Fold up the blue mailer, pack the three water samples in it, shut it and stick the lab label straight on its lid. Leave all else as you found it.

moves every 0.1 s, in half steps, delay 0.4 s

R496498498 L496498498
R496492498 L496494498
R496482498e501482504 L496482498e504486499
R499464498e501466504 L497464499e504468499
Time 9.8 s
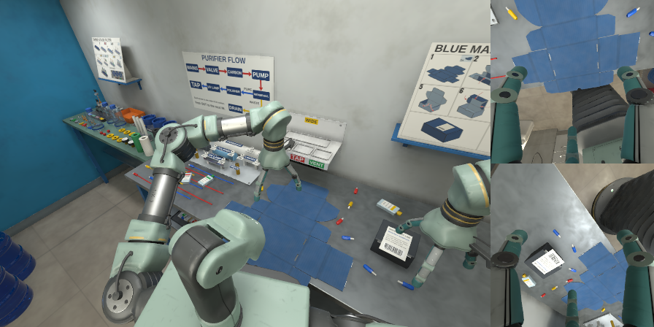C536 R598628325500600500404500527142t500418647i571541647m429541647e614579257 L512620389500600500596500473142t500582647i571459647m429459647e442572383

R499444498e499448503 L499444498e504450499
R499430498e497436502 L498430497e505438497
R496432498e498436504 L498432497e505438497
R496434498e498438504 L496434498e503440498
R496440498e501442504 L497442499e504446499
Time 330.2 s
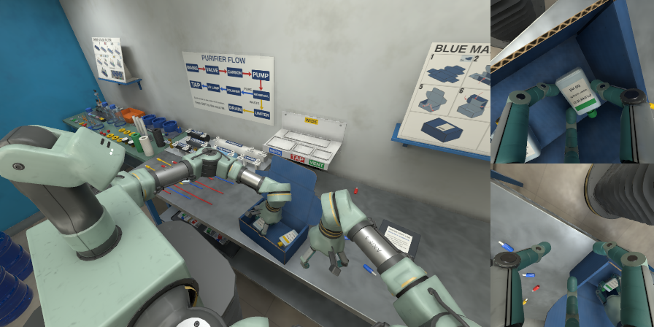C536 R541656343494600506418491556074t500454647i539522647m461522647e562601272 L503684399478595521432469567052t500541647i525483645m475483645e453611414

Lt500501500i509497501m491497501
Lt500498499
hold
hold
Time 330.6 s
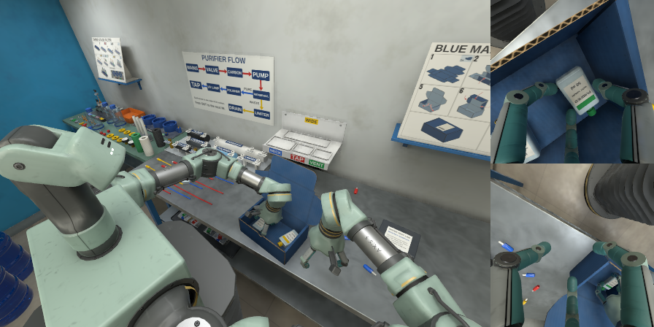C536 R541656343494600506418491556074t500454647i539522647m461522647e562601272 L503684399478595521432469566061t500545647i529481646m470481645e453611414

Li501500500
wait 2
L498462497
L501426494
L504380492498502497500
L499356496494504495500
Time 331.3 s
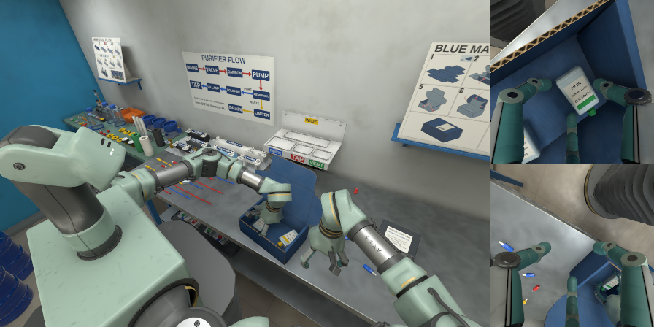C536 R541656343494600506418491556074t500454647i539522647m461522647e562601272 L503684399478595521432469566073t500545646i538478647m462478646e453611414

L467360515487518492500
L427382538480532492500
L389416564475548493500
L366446580475558493500
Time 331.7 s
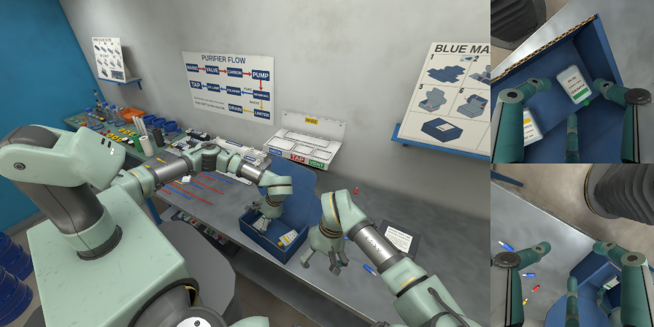C536 R541656343494600506418491556074t500454647i539522647m461522647e562601272 L504676398478595521432469567073t500545646i539478647m462478646e454606415

L354466588477564494500
L352476592479568495500
L356480597482574495500
L360486604486580497500
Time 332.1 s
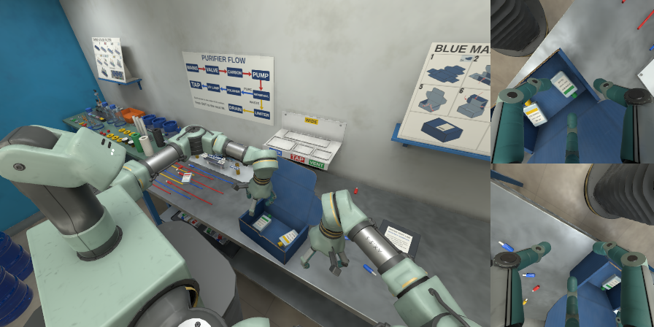C536 R541656343494600506418491556074t500454647i539522647m461522647e562601272 L497657402485598516441478577073t500545646i539478647m462478646e442593425

L364490609487586499500
L367494614491590501500
L369494617491592501500
L370494619494594502500
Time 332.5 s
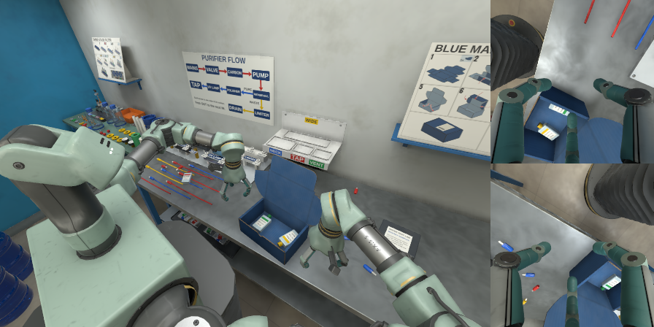C536 R541656343494600506418491556074t500454647i539522647m461522647e562601271 L472652419493600507476491597073t500545646i539478647m462478646e413590437

L370494619494594502500
L370496619496596501500
L369496617496596501500
L372496617494596499500
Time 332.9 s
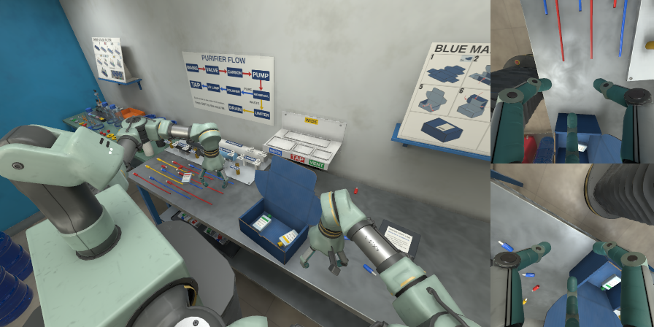C536 R541656343494600506418491556074t500454647i539522647m461522647e562601271 L452652437496600504523497597073t500545646i539478647m462478646e387586438

L372494617494596499500
L372496617496596498500
L372498617497596499500
L376508612499592498500
